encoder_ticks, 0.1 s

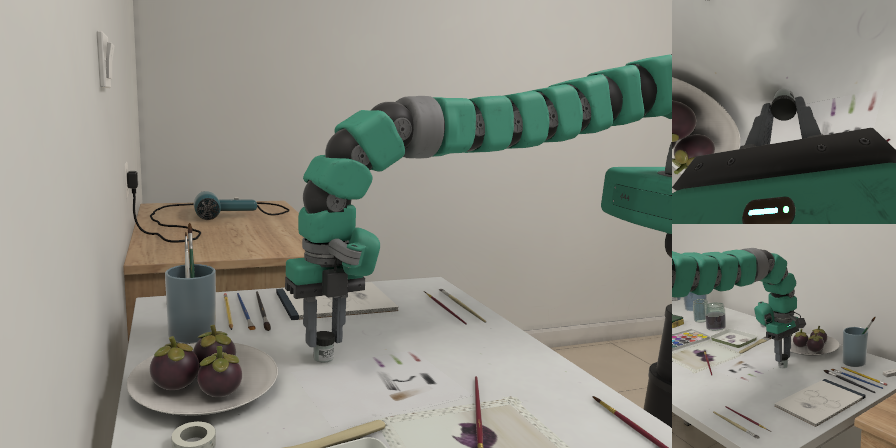R joints 18 35 -13 -3 -6 30 -90, 780 12 41, 0 1 -100, -99 -13 0, 32. Torso joints 410. Camera 994 745 385, -29 -93 -22, -96 29 3
2253,2449,1901,2012,1976,2384,1022,32,410

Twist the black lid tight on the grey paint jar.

2214,2437,1930,2031,2002,2368,834,22,412
